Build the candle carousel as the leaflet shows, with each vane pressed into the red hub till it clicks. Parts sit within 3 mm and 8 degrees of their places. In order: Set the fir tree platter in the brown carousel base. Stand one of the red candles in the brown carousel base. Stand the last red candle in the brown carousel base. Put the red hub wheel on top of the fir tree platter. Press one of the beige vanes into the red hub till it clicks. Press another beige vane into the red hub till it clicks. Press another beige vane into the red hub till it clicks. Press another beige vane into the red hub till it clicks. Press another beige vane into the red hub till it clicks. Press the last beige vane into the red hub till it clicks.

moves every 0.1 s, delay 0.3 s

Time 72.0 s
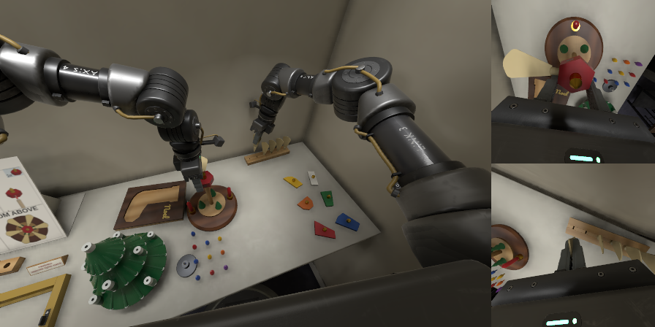C548 R510618390469595499557519580002e564538337 L463609327500600500524500403051e409517308

R488471482490496516500
R489473482490496515500
R489475482490496515500
R489478482490496516500
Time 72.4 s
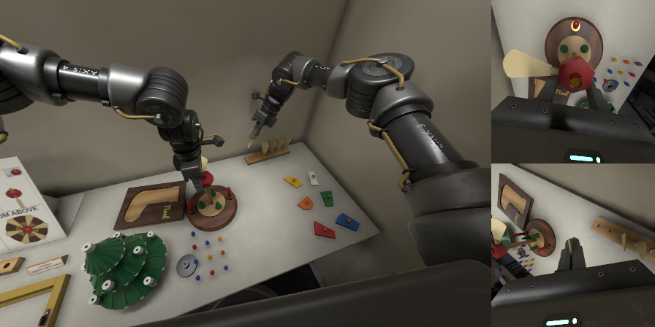C548 R505606383449584483546543578002e571537337 L463609327500600500524500403051e409517308

R489481482489497516500
R489484481489496515500
R489488481490496515500
R488492480490496515500
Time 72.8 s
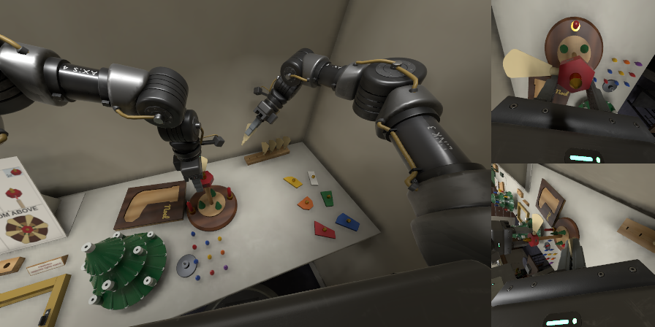C548 R501596375433567469529563572002e576540337 L463609327500600500524500403051e409517308

R489497480490497515500
R489501480490496516500
R490506480490496516500
R490511480490496515500
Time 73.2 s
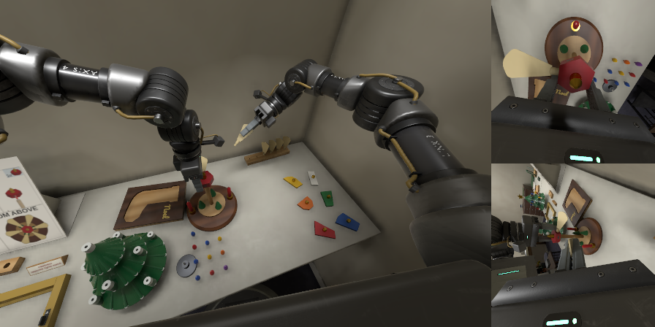C548 R496593367423546456511577563002e581549337 L463609327500600500524500403051e409517308

R489515479490497515500
R489517478490497515500e502542494
R489518478489496515500e497541492
R488518478490496515500
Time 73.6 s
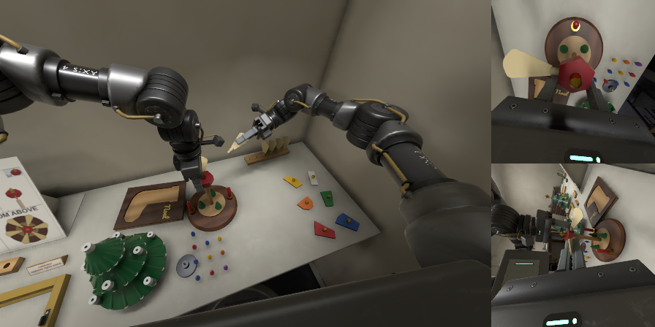C548 R491597358418521447489585551002e582565336 L463609327500600500524500403051e409517308

R486517477491497514500
R484510478494499509500
R485503482
R491500489500500501500
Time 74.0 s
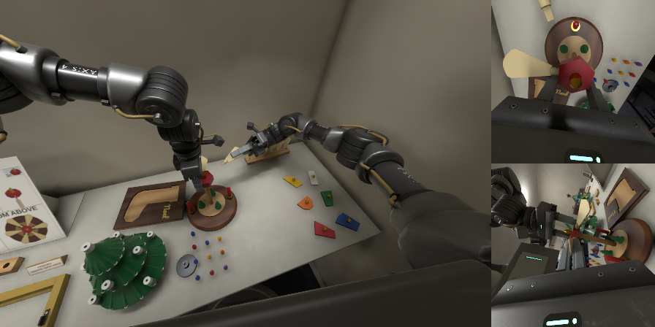C548 R486604349419495441468587537002e579582332 L463609327500600500524500403051e409517308

R497500497
hold
hold
hold
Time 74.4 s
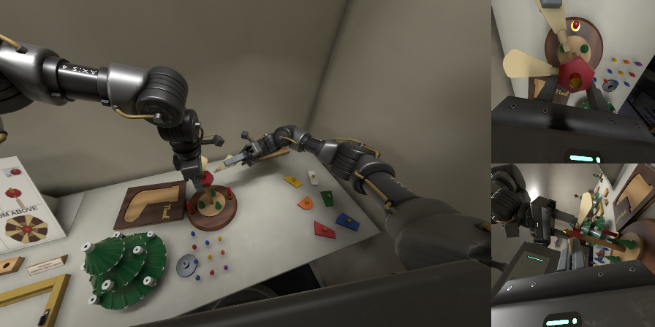C548 R482605344420491441464586535002e579587331 L463609327500600500524500403051e409517308

R496501495
R491501492
R490501491
R492500492500501499500
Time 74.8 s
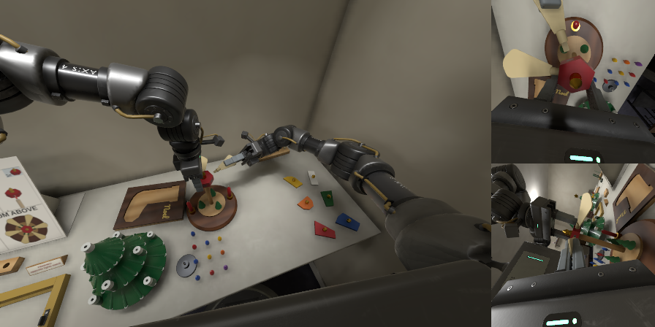C548 R481605343420491441464586535002e579588330 L463609327500600500524500403051e409517308

R493500492 L501500501
R493500493 L503500502
R494500494 L503500503
R492500492 L504500504
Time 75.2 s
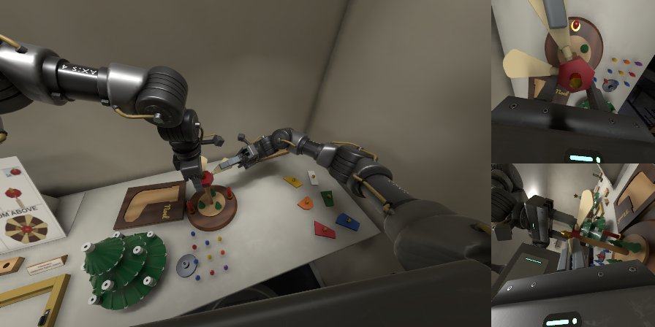C548 R478605340419491442465587536002e579591329 L463609327500600500524500403051e409517308

hold
R493500493
R497500497 L503500502
R501500501 L501500500
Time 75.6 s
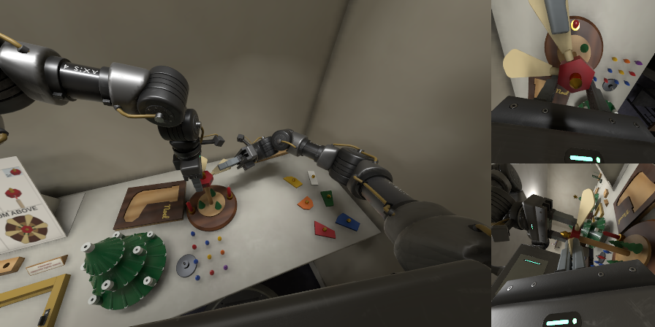C548 R477605340419491443466587536002e579592329 L463609327499600499523499403051e409517308

R501500502 L500500499
hold
hold
hold
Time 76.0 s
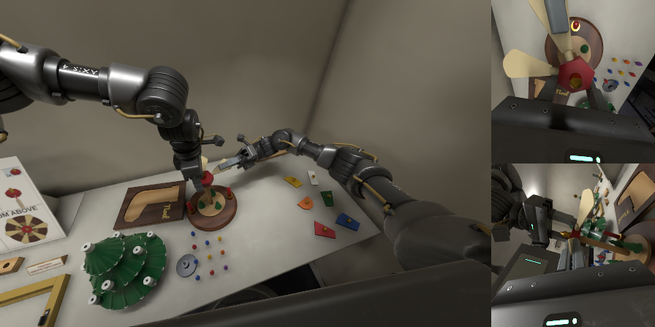C548 R478605340419491442465587535002e579591329 L463609327500600500524500403051e409517308

hold
R501500502500500500516
hold
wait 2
R506500505
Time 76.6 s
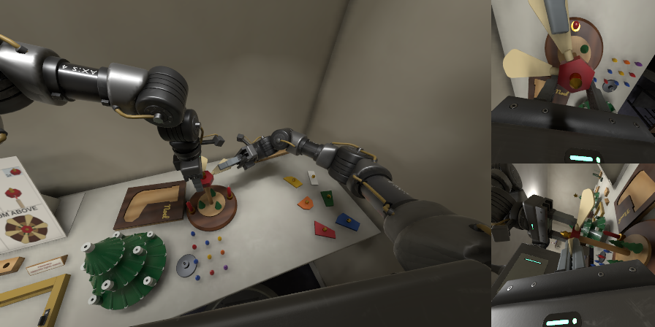C548 R478605340420491441465587535010e578590329 L463609327500600500524500403051e409517308

R516500515
R524501525502501498500
R528502530504501495500
R526502529506502491500 L500500499500496500500e501497499
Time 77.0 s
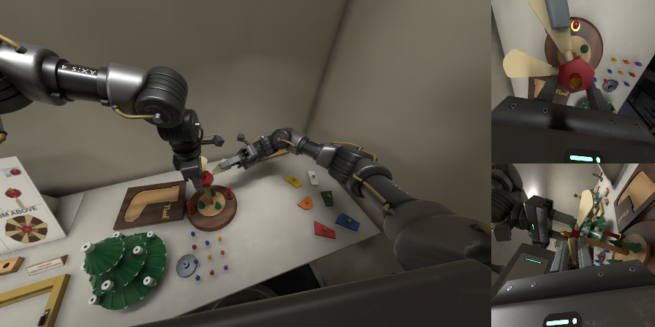C548 R480605342419491441465587535018e579588330 L463609327500600500524500403051e409517308

R520503525508503487500 L501500499500490500500
R516504521510504485500 L501500498500485500500
R514505519511504484500 L501500498500482500500
R514505519510504484500 L502500498500481500500
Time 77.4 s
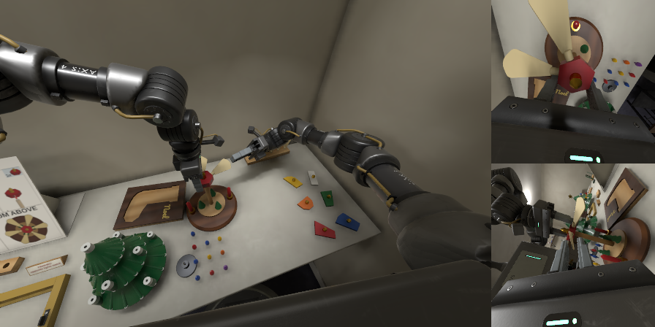C548 R490606354418503443474587542018e580576334 L463609327500600500528500404051e409516308

R515505520510504484500 L502500497500482500500
R515505520510503484500 L502500497500482500500
R515504520511503484500 L502500498500482500500
R515504520511504484500 L502500498500482500500
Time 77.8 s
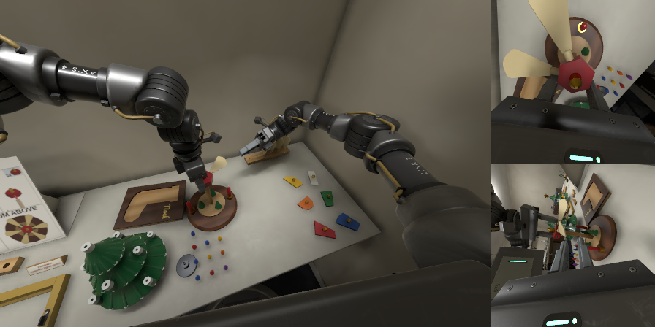C548 R497608362418530451497583555018e582564336 L464609326500600500552500414051e409518308

R515505519510504484500 L502500498500482500500
R516505520510503484500 L502500498500482500500
R516505520510503484500 L502500498500482500500
R515506520510504484500 L502500498500482500500e504497500
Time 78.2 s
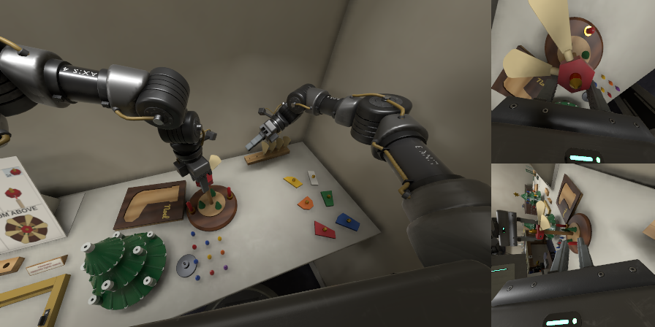C548 R503610371426555461518572567018e581552337 L464609325500600500573500431051e409519309

R516506519510504484500 L503500499500483500500e506490498
R516506519511504484500 L503500499500483500500
R516507520511504484500 L502500499500484500500e503496499
R516509520510504484500 L502500499500488500500
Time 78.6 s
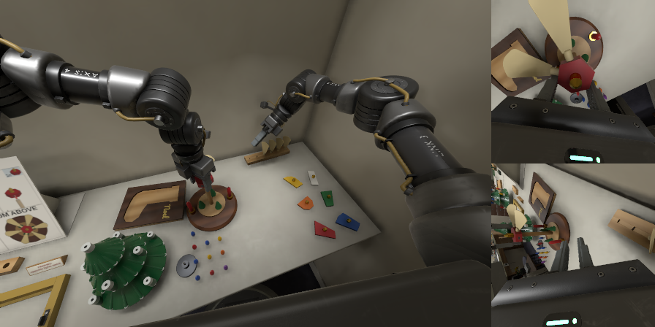C548 R510613380439575474537555575018e577544337 L465609325500600500588500453051e411518309

R516510519510503484500
R516511519511503484500
R515511519511504484500 L500500500500500500500
R515511518510504485500e485495500
